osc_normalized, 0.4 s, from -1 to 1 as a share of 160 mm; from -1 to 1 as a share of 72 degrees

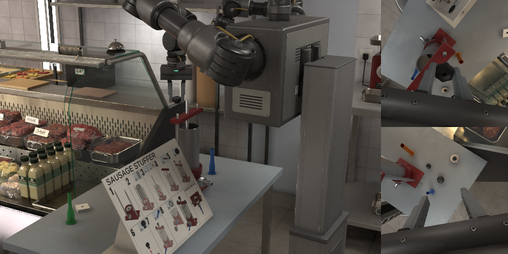R 553 -416 413, 24 29 -93, 77 -64 0, 60. L 452 -55 383, 0 0 -100, 85 52 0, 31. Base. Camera -587 1459 842, 52 -80 -29, -84 -54 0

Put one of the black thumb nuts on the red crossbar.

[0.000, 0.000, 0.000, 0.000, 0.000, 0.000, -0.09, -0.007, -0.016, -0.117, 0.003, 0.000, 0.034, 1.00, 0.000, 0.000, 0.000]
